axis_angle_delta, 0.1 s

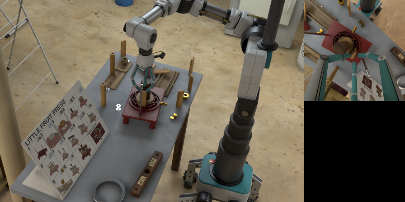R 484 164 196, -1 -4 -100, -10 99 -4, 27, tips 0 -20 199, 17 10 199, -17 10 200. Base. Camera 119 1560 1378, 17 -73 -66, -96 -28 7

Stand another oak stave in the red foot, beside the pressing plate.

position: -2.3 -2.1 3.0; rotation: -0.04 -0.10 0.99 4.0; gripper: 2.8; thumb: 0.0 0.0 0.0; index: 0.1 0.0 0.0; middle: -0.1 0.0 0.0
base: 0.0 0.0 0.0
